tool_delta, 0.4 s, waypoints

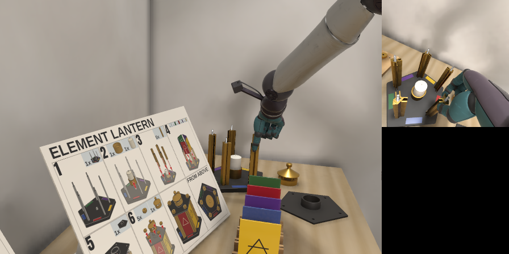R 199 320 996, -19 98 9, 33 -2 94, 5, tips 15 33 124, 15 62 125, 7 45 63, -10 43 56, -22 42 51. Base. Camera 1255, 1 26 97, 100 -3 0

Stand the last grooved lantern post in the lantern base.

R500500500500500500506t500495500i499505500m500499500r500500500l500500500
